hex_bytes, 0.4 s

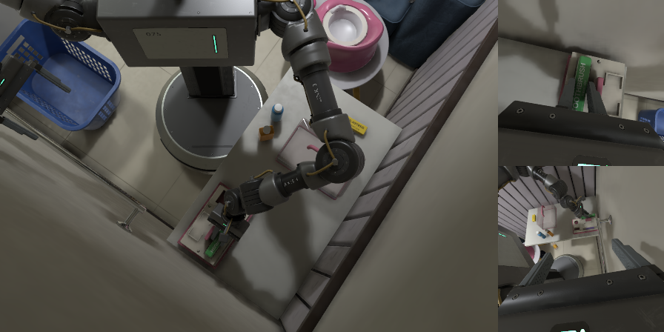R -418 900 274, 61 71 -36, -51 0 -86, 110. L -78 1351 11, -33 81 -49, -82 1 57, 23. Base. Camera 1445, 1 99 17, 100 -1 0

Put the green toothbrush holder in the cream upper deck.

8008008008008008000007E280282F800800800FFF800800800
